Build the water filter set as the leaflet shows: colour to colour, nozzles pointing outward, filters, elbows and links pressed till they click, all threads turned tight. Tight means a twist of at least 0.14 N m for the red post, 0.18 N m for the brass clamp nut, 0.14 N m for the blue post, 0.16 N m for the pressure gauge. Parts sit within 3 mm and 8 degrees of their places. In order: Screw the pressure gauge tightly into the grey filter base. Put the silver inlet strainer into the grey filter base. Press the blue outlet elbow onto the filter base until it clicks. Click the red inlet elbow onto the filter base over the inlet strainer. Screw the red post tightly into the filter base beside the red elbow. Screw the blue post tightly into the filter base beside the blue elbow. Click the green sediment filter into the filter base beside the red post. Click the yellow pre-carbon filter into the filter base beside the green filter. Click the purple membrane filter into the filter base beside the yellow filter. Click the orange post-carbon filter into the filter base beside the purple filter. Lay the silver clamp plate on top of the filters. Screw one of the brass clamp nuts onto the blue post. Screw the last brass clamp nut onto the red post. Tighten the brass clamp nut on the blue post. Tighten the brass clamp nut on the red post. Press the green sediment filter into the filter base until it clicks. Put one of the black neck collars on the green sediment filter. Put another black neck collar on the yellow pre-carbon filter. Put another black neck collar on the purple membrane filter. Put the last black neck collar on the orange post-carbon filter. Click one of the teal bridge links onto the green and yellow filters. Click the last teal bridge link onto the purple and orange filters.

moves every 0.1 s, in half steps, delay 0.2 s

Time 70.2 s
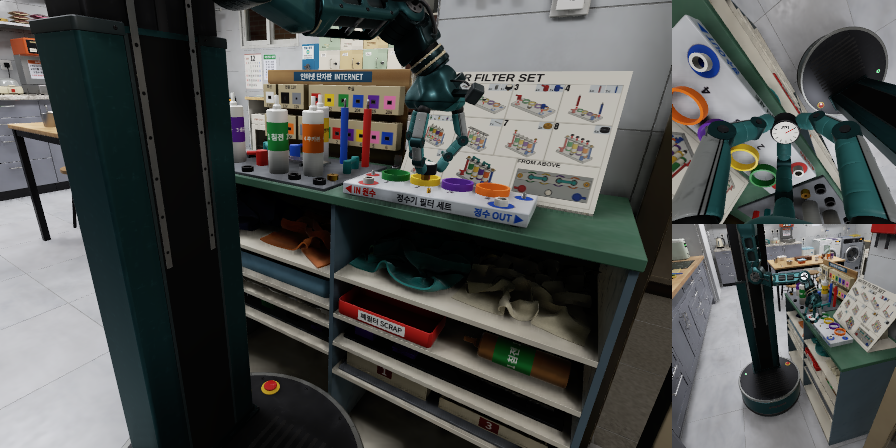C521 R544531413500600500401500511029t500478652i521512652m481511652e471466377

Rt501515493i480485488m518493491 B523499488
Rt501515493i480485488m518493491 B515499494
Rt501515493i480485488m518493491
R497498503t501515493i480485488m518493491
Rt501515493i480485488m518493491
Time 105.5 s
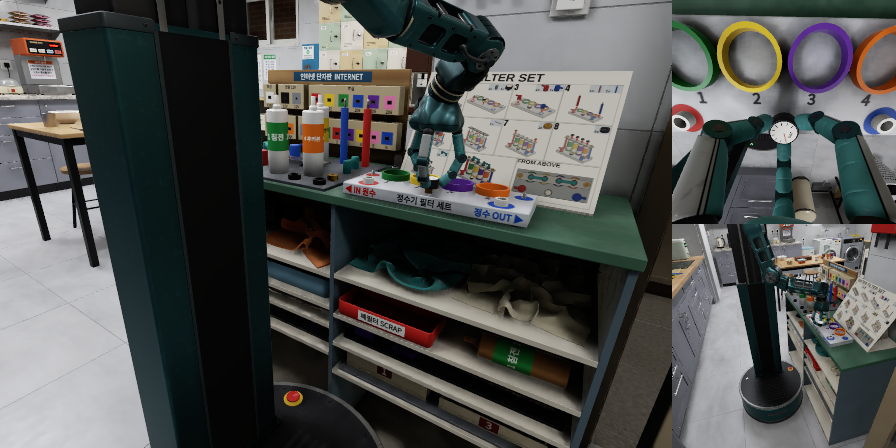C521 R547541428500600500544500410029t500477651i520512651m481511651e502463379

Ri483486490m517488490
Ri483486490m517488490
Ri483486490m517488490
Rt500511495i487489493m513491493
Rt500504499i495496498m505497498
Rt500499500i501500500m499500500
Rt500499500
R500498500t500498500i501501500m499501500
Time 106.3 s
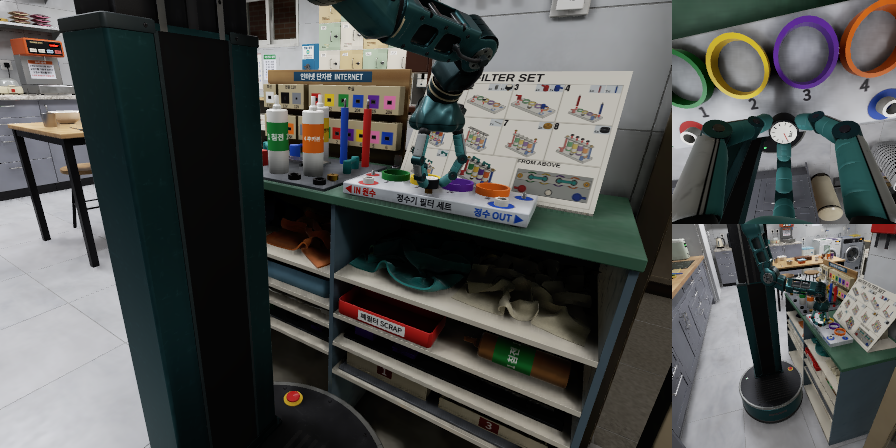C521 R547540428500600500529500404033t500475651i522512652m479512652e499464377

R500484500498504499500t500498500i501501500m498501500
R502464504498508499500t500497500i502501500m497502500
R511448528501512498500t500498500m498501500
R520440551500516500500t500501501i498499500m501499501
R529432570500520500500t500503501i497498500m503498501
R534426580500522500500
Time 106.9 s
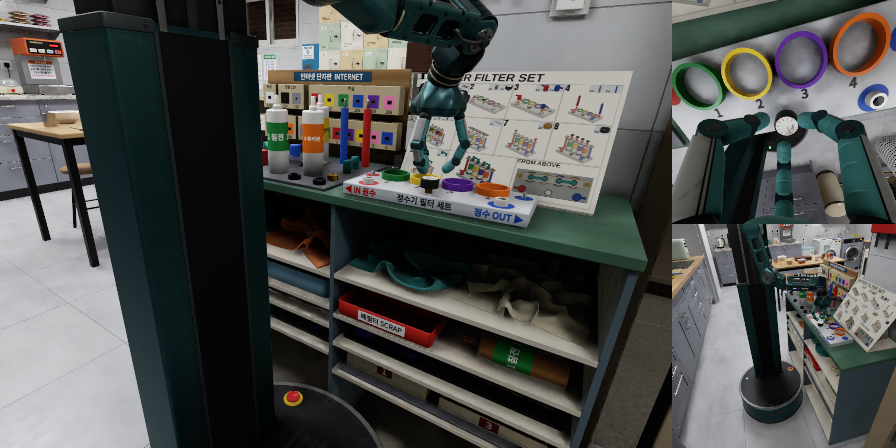C521 R548532432501600500523500403039t500472651i524514652m477514652e497464377

R536422584500526500500t500501500m502499500
R534420580502528501500t500507498i491495497m509495496
R529426567503524500500t500502500i498499500m503498499
R523436554501518498500t500507497i492495496m509495496
R517458538500514500500t500498501i504502502m496502502
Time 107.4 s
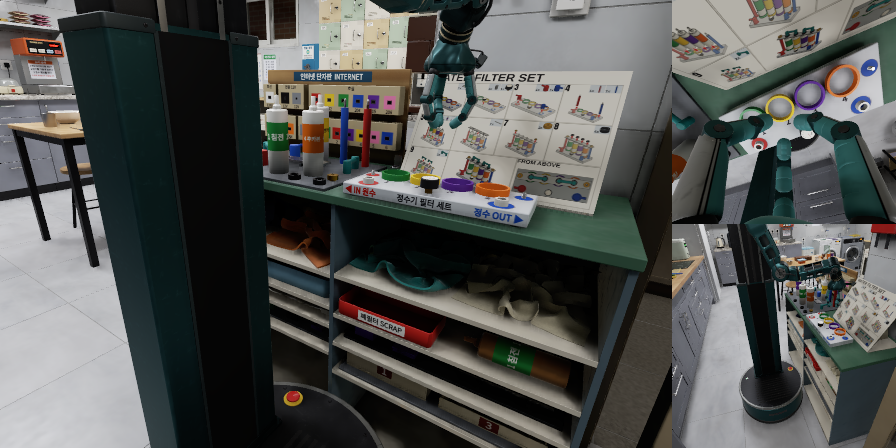C521 R557513452500600500501500400025t500478651i517510651m483510651e507460388

R512480526500510500500
R507496511
hold
hold
hold
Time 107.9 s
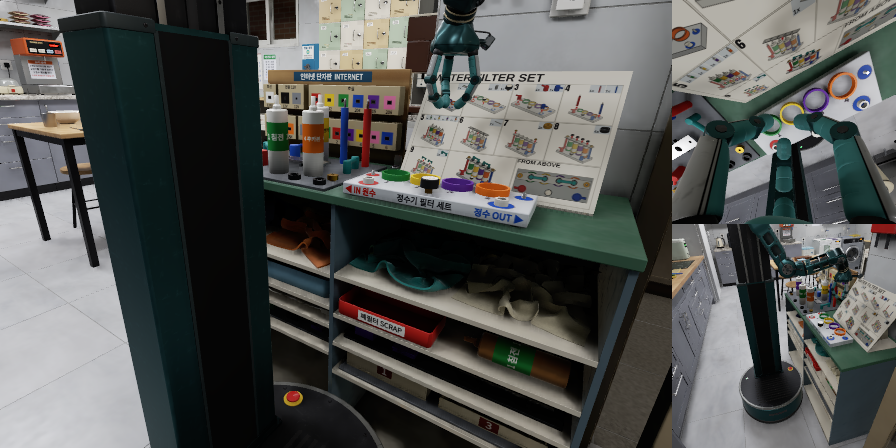C521 R560505459500600500492500400029t500477652i520511653m481511652e512456396

B497500500
B488500500
B475500500
B461500500
B450500500
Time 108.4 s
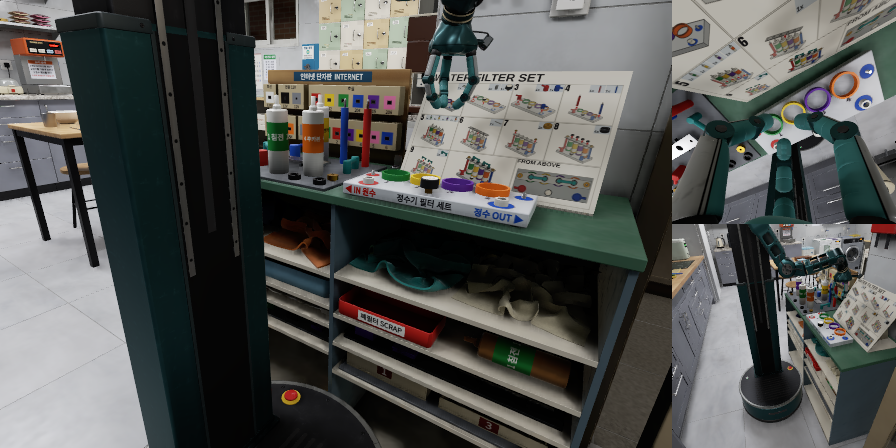C521 R558506460500600501492501400029t500477652i520512653m480511652e510456396

B442500500
R495498503 B437500500
B435500500
B435500501
B439500501
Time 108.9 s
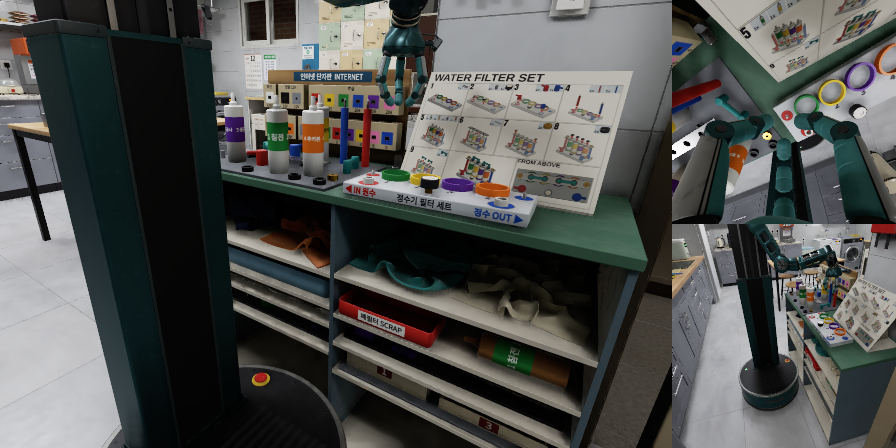C521 R534505477501600500492500400029t500477652i520512653m480511652e488456411

B446500500
B456500500
B468500500
B482500500
B494500502
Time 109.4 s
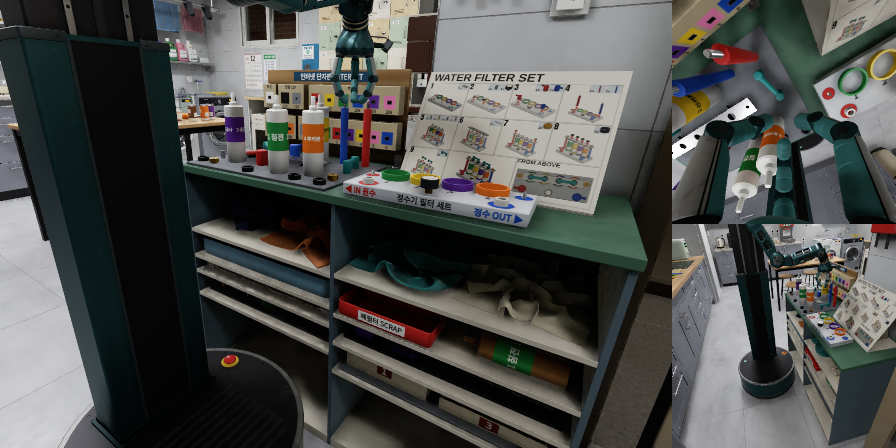C521 R509505493501600500492500400029t500477652i520512653m480511652e463456428

B500500511
B501500526
R499500502 B500500542
B500500554
R494500506 B500500564
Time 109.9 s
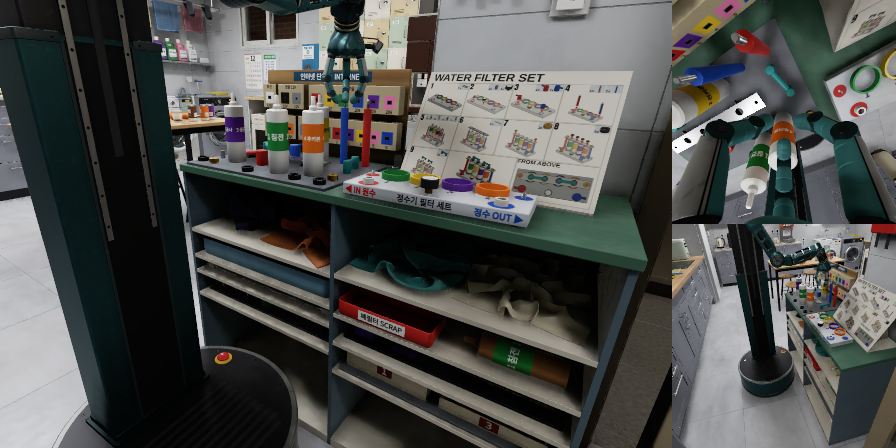C521 R505505498500600501496501400030t500477652i520512653m480511652e459456432

B500500571
B499500575
B500500576
B500500573
B500500566
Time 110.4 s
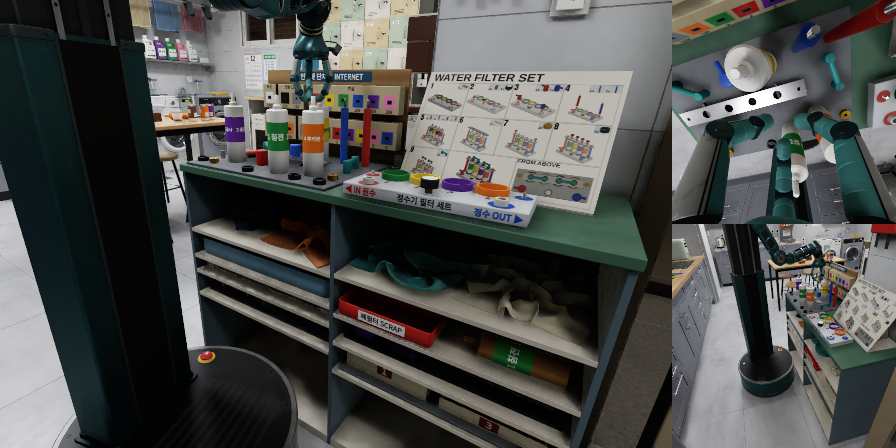C521 R480505518500600500521500402030t500477652i520512653m480511652e453456442

B500500557
B500500545
B500500531
B500500515
R503498497
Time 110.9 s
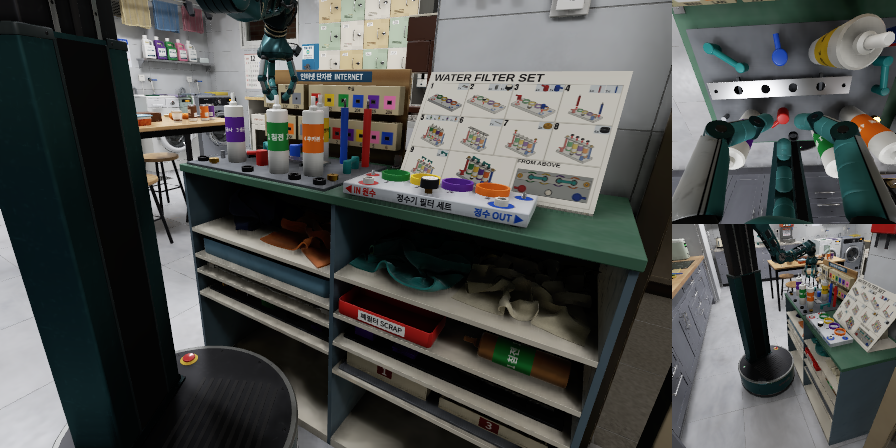C521 R457505530501600500541500409030t500477652i520512653m480511652e446456450

hold
R502500499
hold
hold
hold
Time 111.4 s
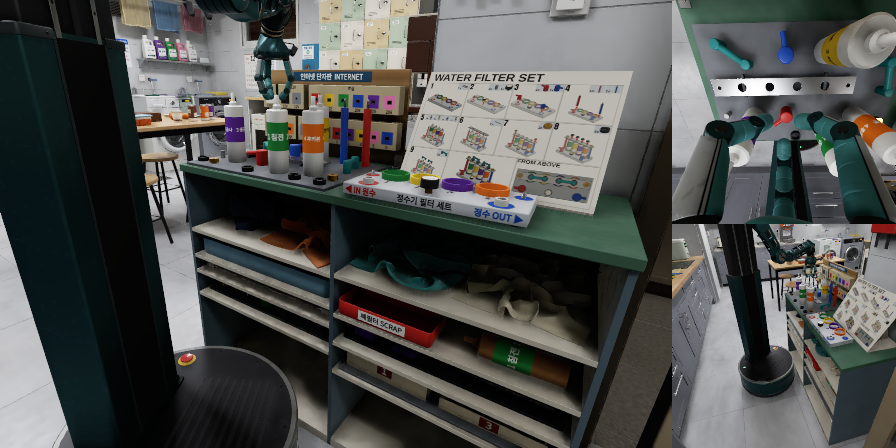C521 R455505530500600500542500409030t500477652i520512653m480511652e445456450

R500506500
R500520500e500518500
R499536498e500536500
R499550498e499546498
R500550500e500544500
R500546500e500544500
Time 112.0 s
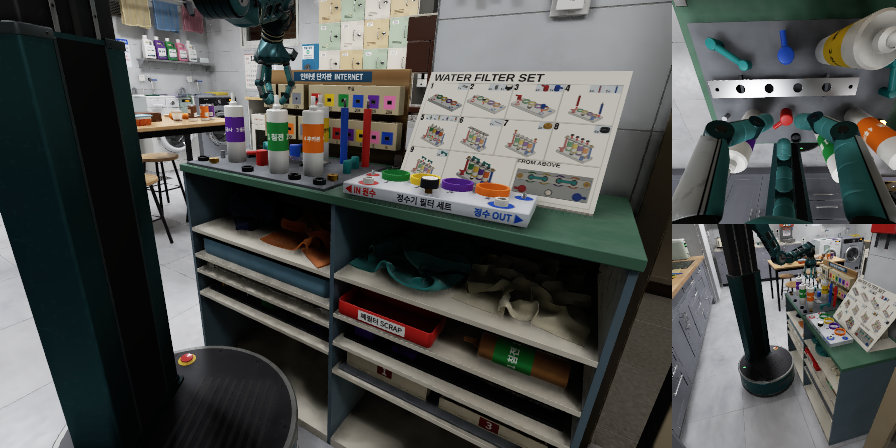C521 R455510530500600500542500409030t500477652i520512653m480511652e445460450

R500542500e500544500
R500542500e500544500
R500538500e500544500
R500526500e501538502
hold
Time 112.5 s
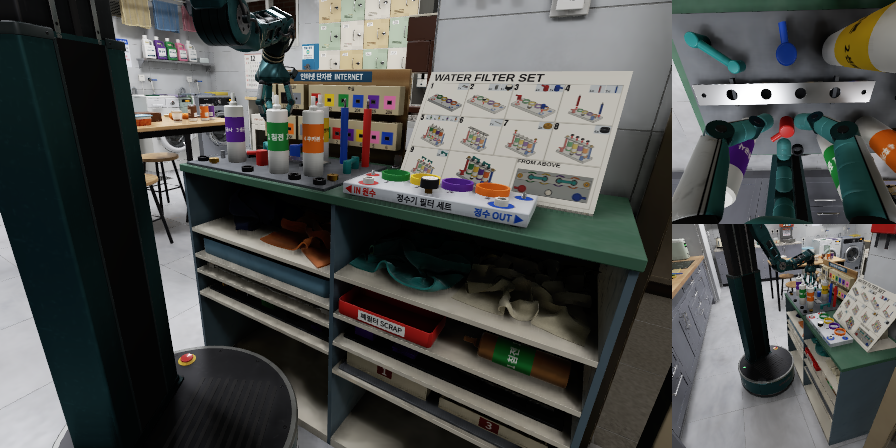C521 R455522530500600500542500409030t500477652i520512653m480511652e445471450

hold
hold
hold
hold
R496494512500504500500
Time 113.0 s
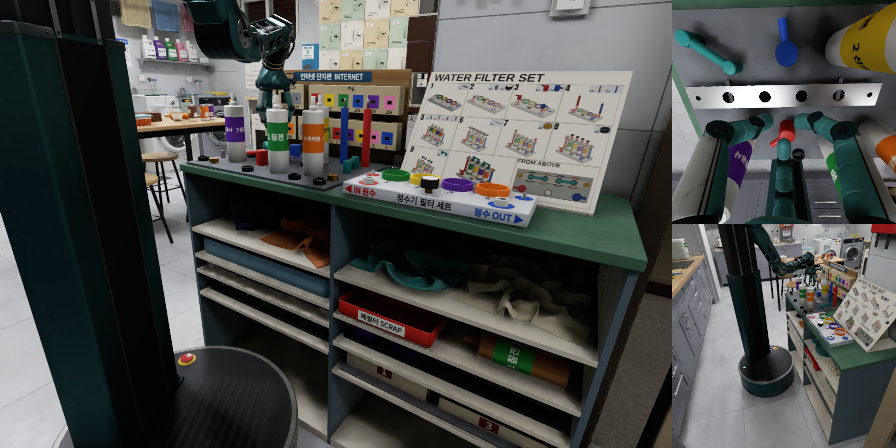C521 R455525530500600500542500409030t500477652i520512653m480511652e445476451

R489490527500506500500
R478496550
R465508570
R449518584
R431524582499500498500
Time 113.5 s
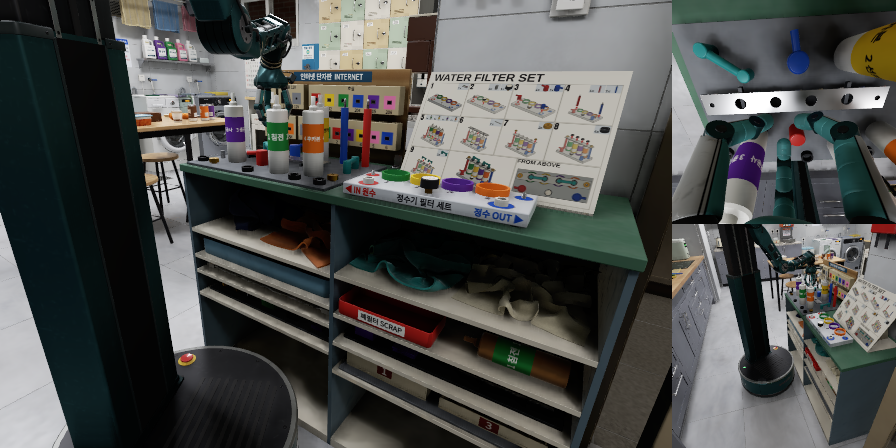C521 R452524537500600500540500408030t500477652i520512653m480511652e445474455

R409526556
R394524523501500497500
R390524484501492497500
R398522458499482498500
R417522445497476499500
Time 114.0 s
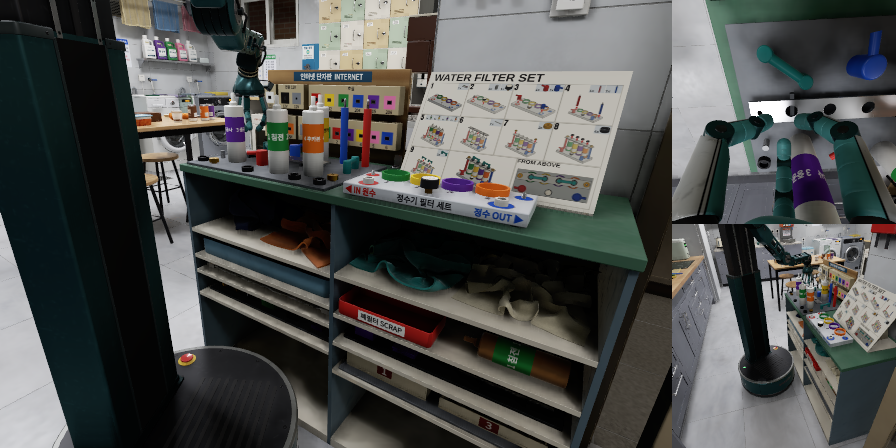C521 R430531551502600499540498409030t500477652i520512653m480511652e437463470

R435520449497476499500
R457520462497480499500
R475520477498486501500
R488512489
R497504497500498500500
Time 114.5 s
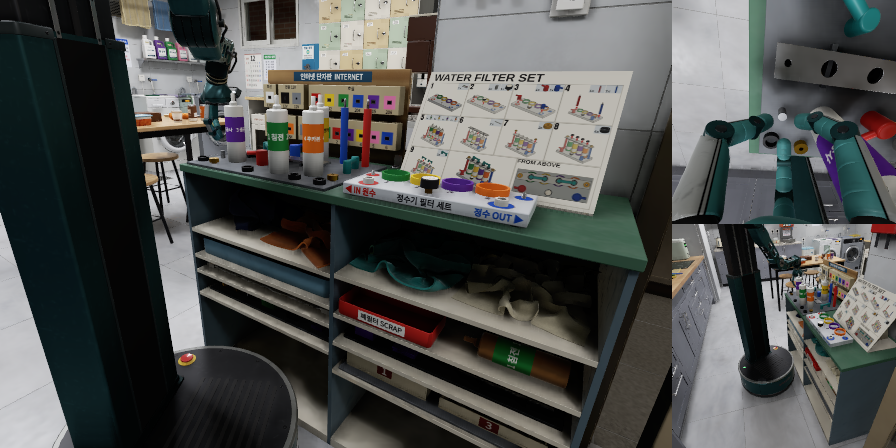C521 R413536539504600498557496418030t500477652i520512653m480511652e429470461

hold
R502500499
hold
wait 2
R504518501500506500500
R507534502500512500500
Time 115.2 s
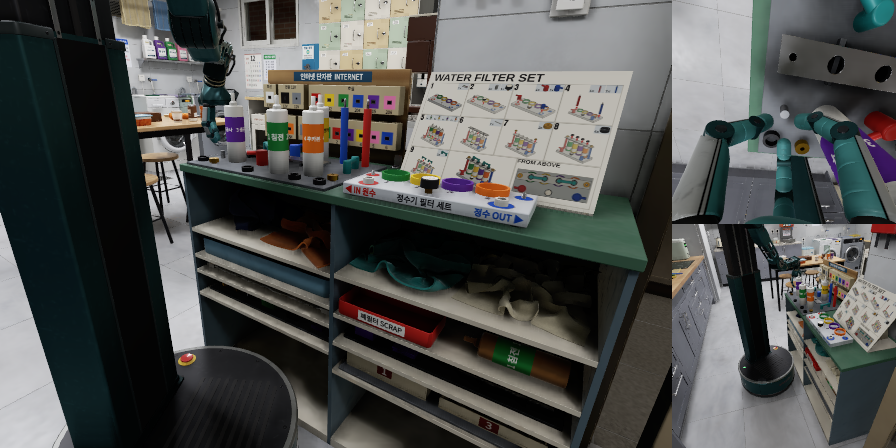C521 R412537539504600498558496419030t500477652i520512653m480511652e428471460

R506540500500514500500
R503536501500510500500t500502500i497498500m502499500
R500528500t500505500i495497500m504498500
R498516501
R499508498t500505500i495497500m504497500
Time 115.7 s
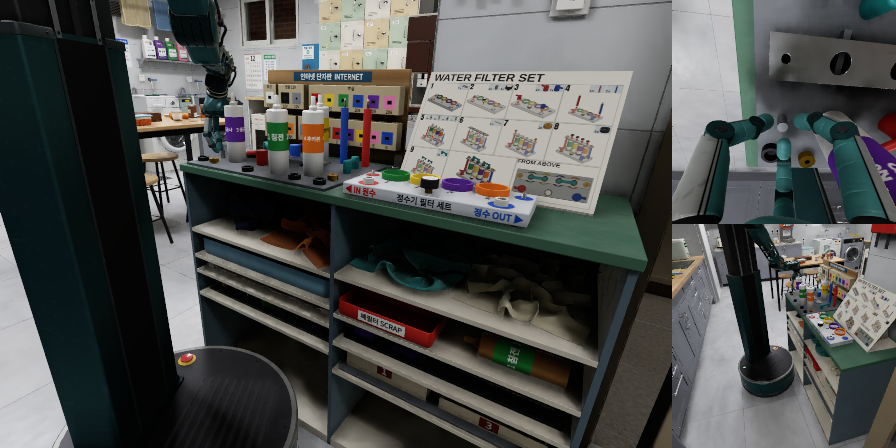C521 R413545539504600497551496414027t500478652i519511653m481511652e428470462

R500502500t500505500i495497500m504497500
Rt500505500i495497500m504497500
Rt500505500i495497500m505497500
Rt500505500i495497500m505497500
Rt500502499i495497498m504498498
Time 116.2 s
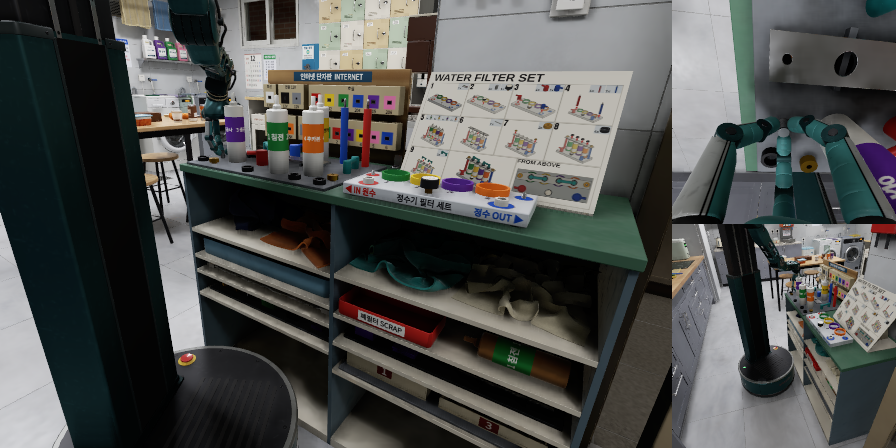C521 R413547539504600497551496414012t500486652i512507653m487507653e428469463

Rt500507496i489494493m510495494
Rt500511493i483490488m515491489
Rt500513493i483490488m516491489
hold
R500498500t500512494m515491491
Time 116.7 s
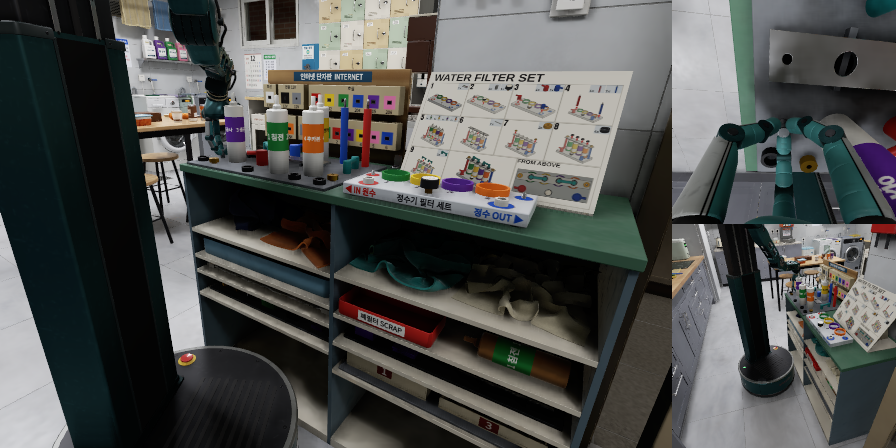C521 R413547539504600497551496414008t500487652i510506653m489506652e428469463

R500486500
R500468500i484491490
R500444500
R502424499500496500500
R502402499500490500500
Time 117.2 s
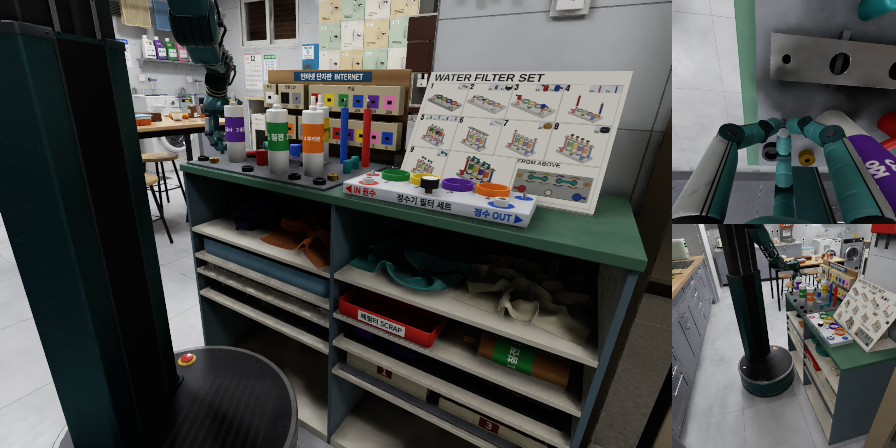C521 R413543539504600497551496414008t500487652i510506652m489506652e428470461

R504386499499486503500
R510374499499480503500
R520374495498476501500
R542384487500484500500
R567400478500498500500
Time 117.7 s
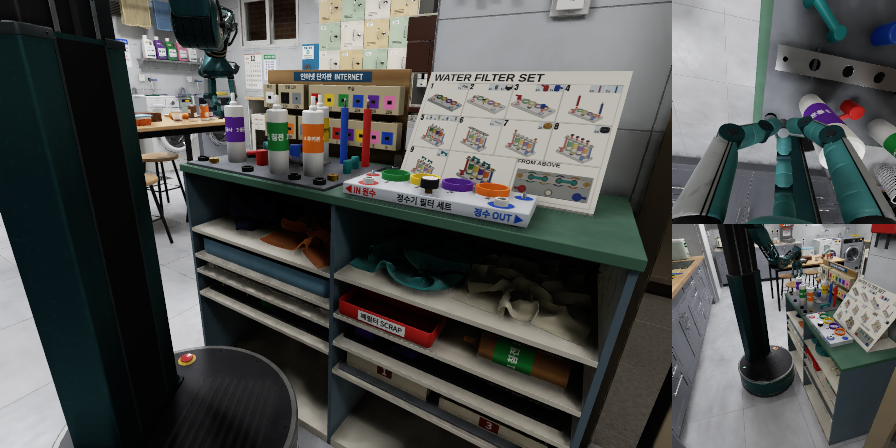C521 R414514538503600499562497421008t500487652i510506652m489506652e430471461

R590426468500524500500
R606450458501546502500
R613472447501558502500
R611484437502562499500
R603492425502560499500
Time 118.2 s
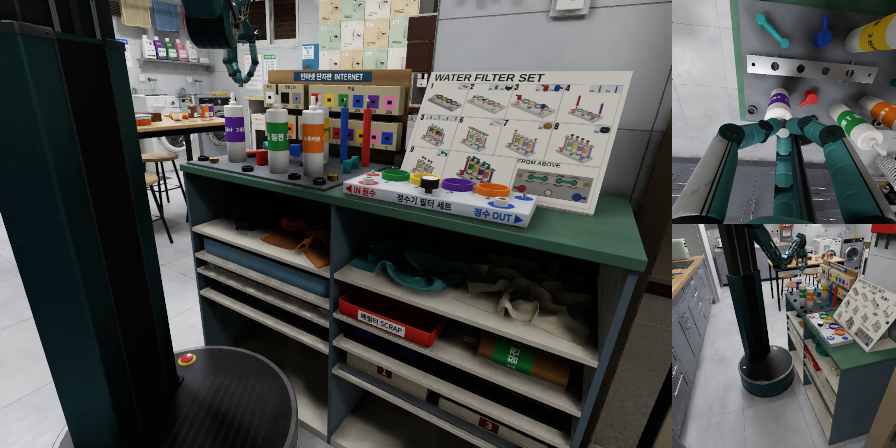C521 R435494531502600500547499412008t500487652i510506652m489506652e437471461

R594498413500554500500
R585502404498544501500
R578506398498536501500
R573512394500530500500
R567516391499528498500
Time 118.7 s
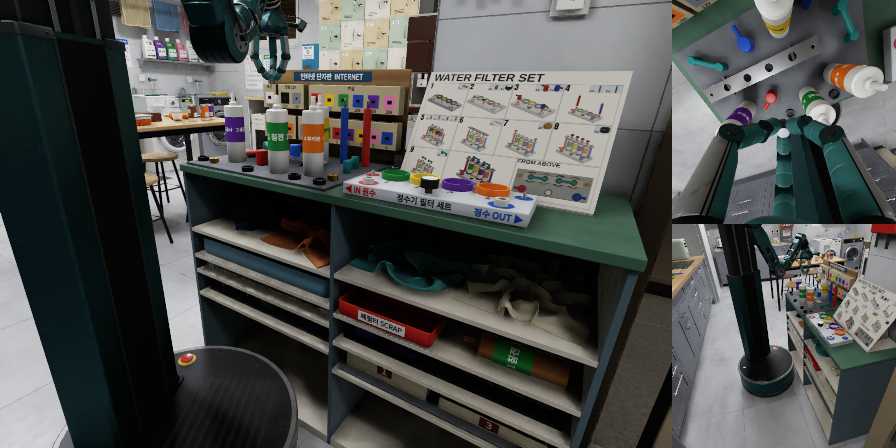C521 R460493509501600500502500400008t500487652i510506652m489506652e445478446

R565520390497524499500
R566526392496524499500
R569536397496524501500
R570544405498526501500
R575552412497528499500
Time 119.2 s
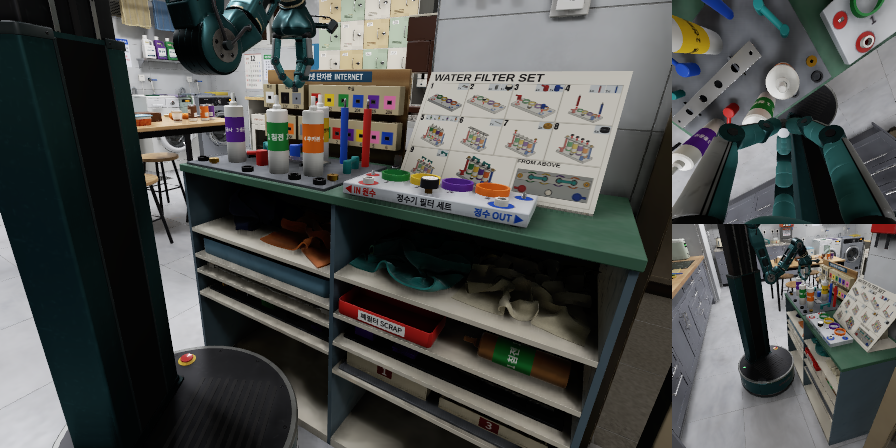C521 R478498481500600500478500402008t500487652i510506652m489506652e445484427

R578560419497530499500
R581568429497532499500
R584576436496536499500
R586580444496536499500
R584582451497536497500
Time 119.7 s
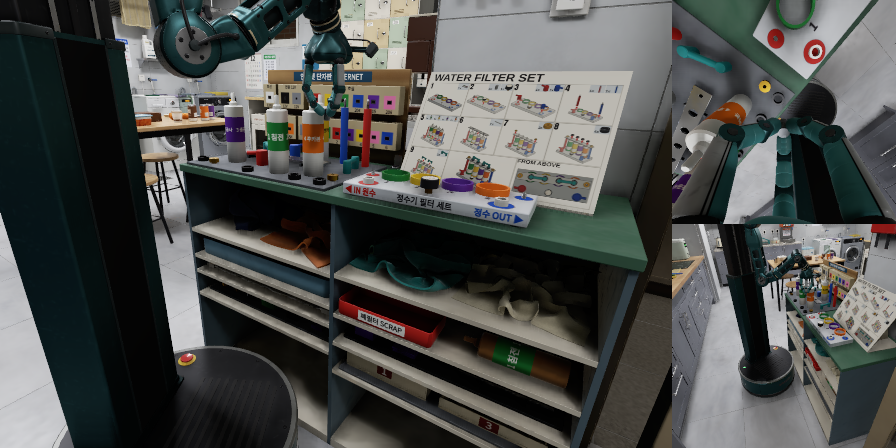C521 R497513459499600499453498412008t500487652i510506652m489506652e440486415

R575576461497534497500
R563568469497530499500
R546554480497522499500
R526540489497514499500
R511520496
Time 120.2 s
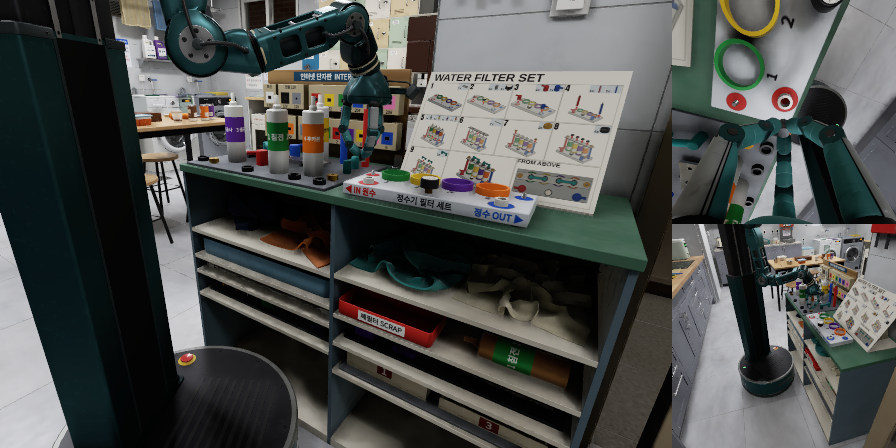C521 R516532448497600497429496430008t500487652i510506652m489506652e444486415

R504508501
hold
hold
hold
hold
Ri484490489m514491491
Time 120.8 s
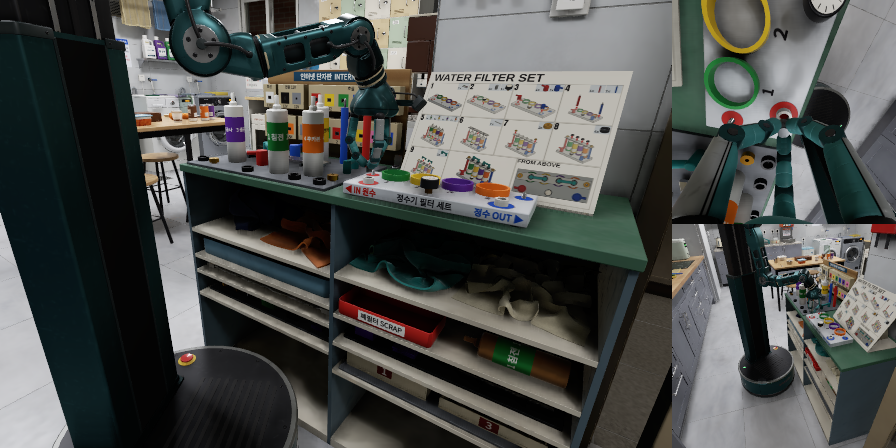C521 R519536447498600496426496433008t500487652i510506652m489506652e445485416

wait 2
R499500498
R499504496
R499508496502500499500
R499512498
R499512498m514491492
R500512500m514491492
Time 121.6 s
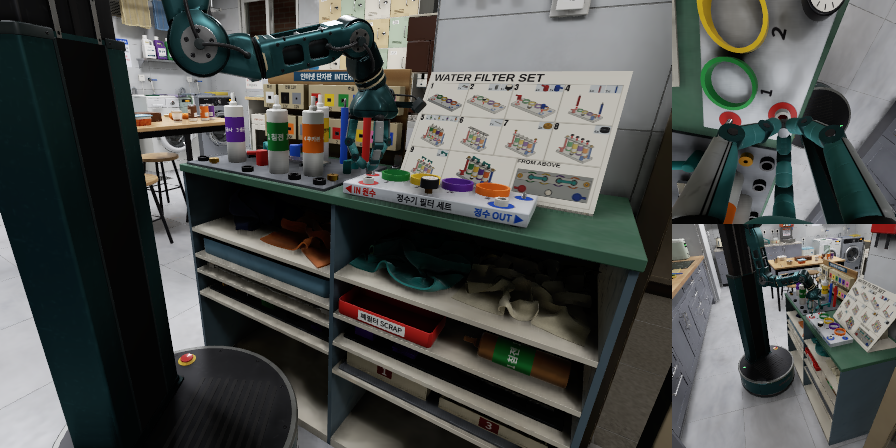C521 R518537446498600496426496433008t500487652i510506652m489506652e444485415

R500516500i484490489m514491491
R500518500i484490489m514490491
R500514500i484490489m514490491
Ri484490489m514490491
Ri485490490m514490492
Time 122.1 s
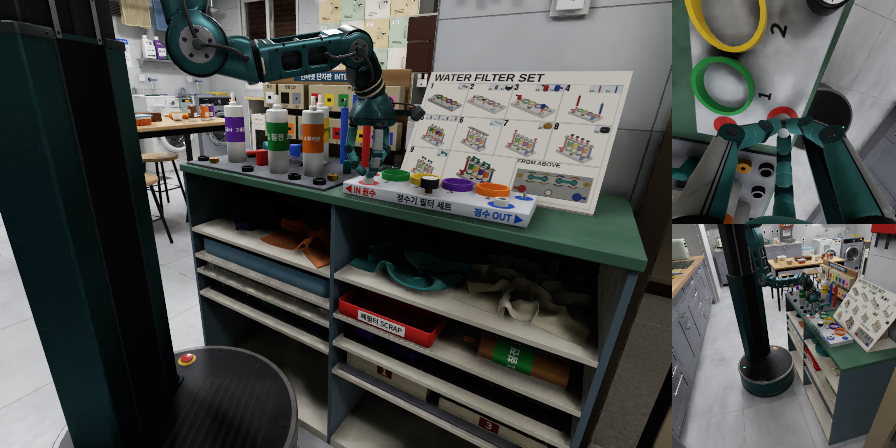C521 R518541446498600496426496433008t500487652i510506652m489506652e444486415

Ri485490490m514490492
Ri485490490m514490492
Ri485490490m514490492
R500502500i485490490m514490492
Ri485490490m514490492
Rt500509496i488492493m510493494
Rt500503499i496497498m504497498
R500500500t500499500i501500500m499500500
Rt500499500i501501500m499501500
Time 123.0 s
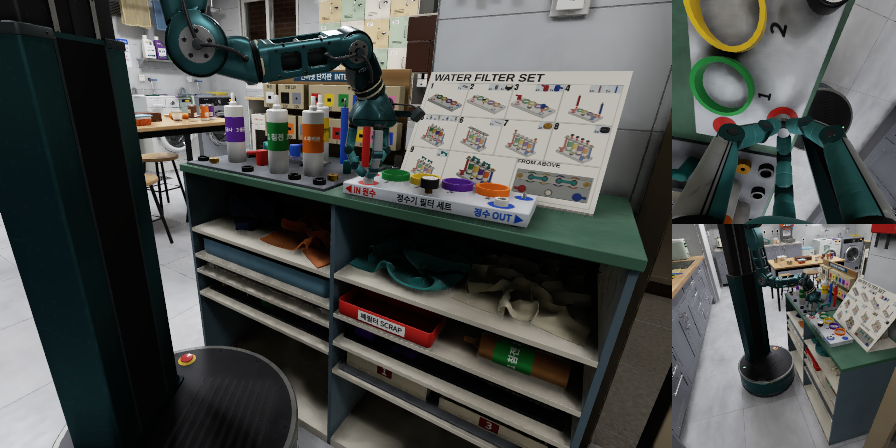C521 R518541446498600497426496433008t500487652i510506652m489506652e444486415

Rt500498500i501501500m499501500
Rt500498499i502501499m498501499
Rt500494499i506504499m495503499
Rt500495500m495503500
hold
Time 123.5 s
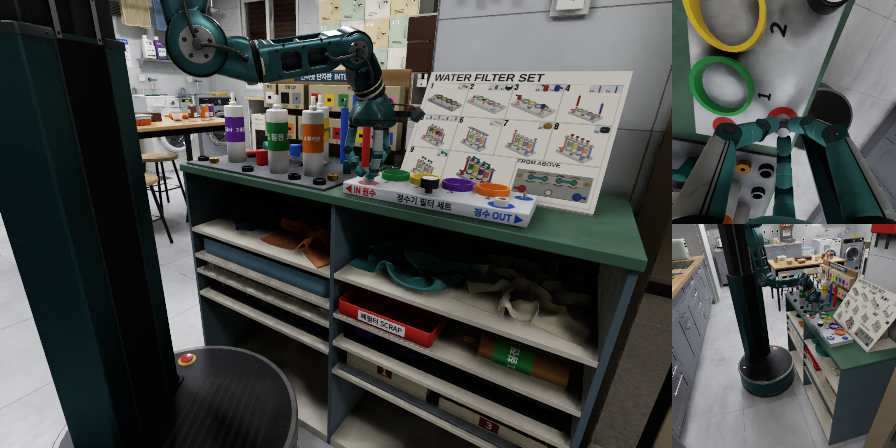C521 R518541446498600496426496433014t500484652i512507652m486508652e444486415

hold
Ri501501501
R500500500504500499500t500499500
R500496500508500497500t500496500i503502500m497502500
R500480500508498497500t500491500i507504500m492504500
R498460505504494499500t500489500i509505500m491505500
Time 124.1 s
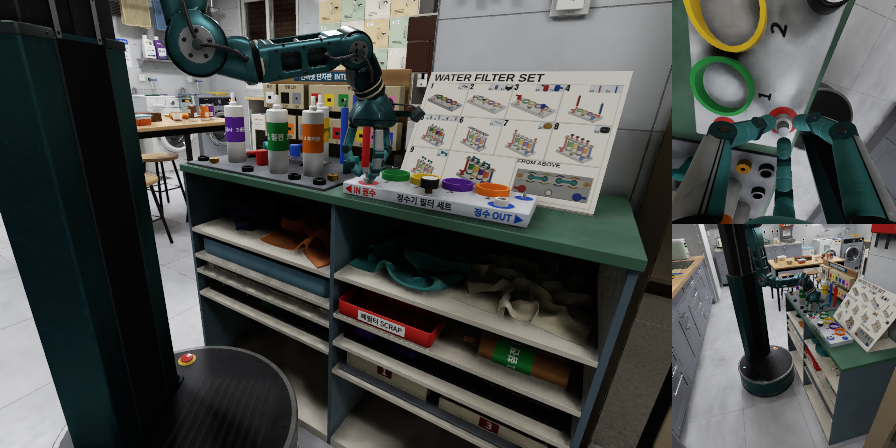C521 R518541446499600497426497433025t500479652i518511653m482510652e444486415

R497442527500478500500
R496428548500460500500
R494414566500450500500t500499500
R489408578500446500500
R483408583502444499500
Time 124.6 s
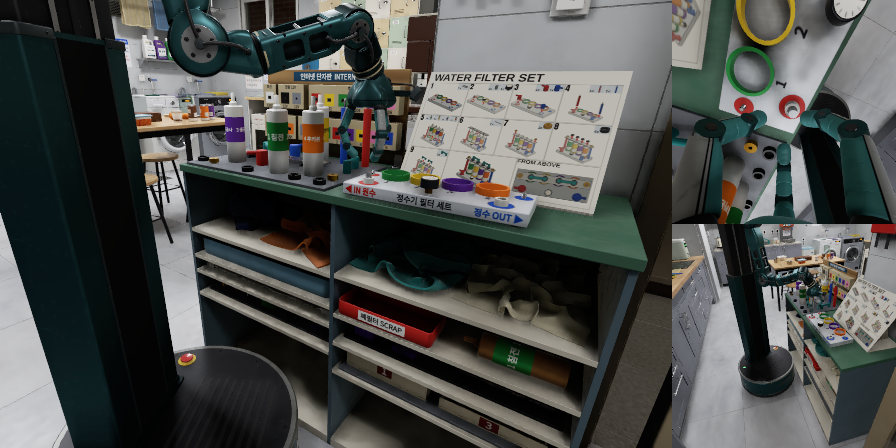C521 R518530452500600501437501422047t500468652i527516653m473516652e446485416

R475410585502446499500
R462416585502452499500
R452424587502458499500
R437438586504464499500
R425448582504472499500
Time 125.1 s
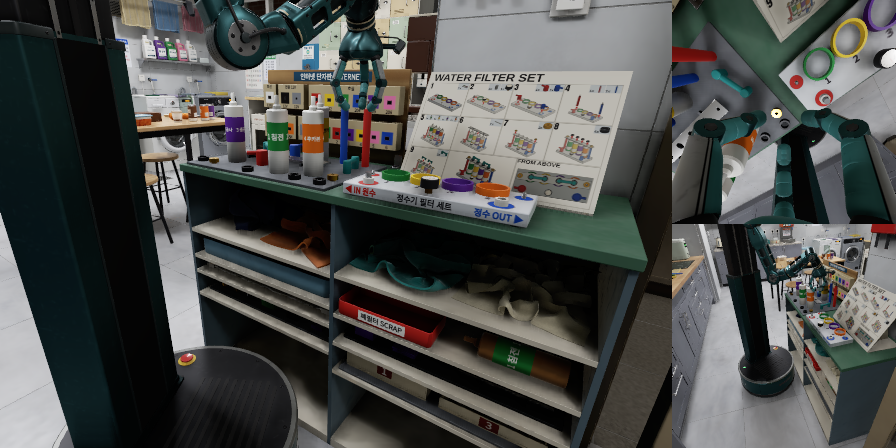C521 R512506473502600501480502402048t500467652i528516653m473516652e458482426

R412464580506480498500
R407476578506486500500
R405490578506488500500
R406500582508486497500
R414514588509480495500
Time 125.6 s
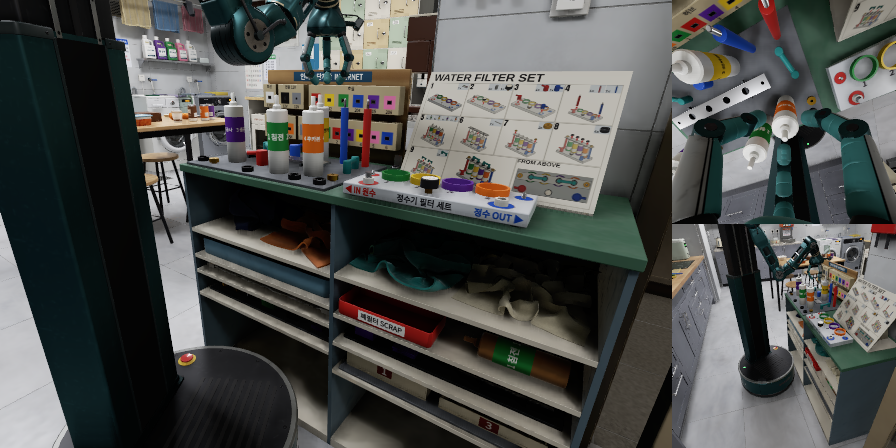C521 R492494495503600505504505400048t500467652i528516653m473516652e457479436

R425524594511474494500
R442534601511466494500
R460544608510460492500
R479554609509454490500
R491564607507452489500
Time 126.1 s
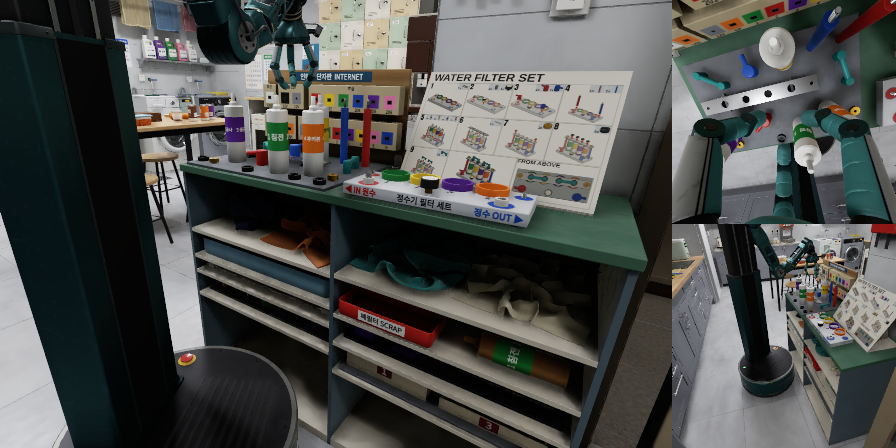C521 R471498519506599513525511404048t500467652i528516653m473516652e449479444

R500578596503460490500
R504590577500470494500
R506594547497484499500
R505588521498496501500
R506570504
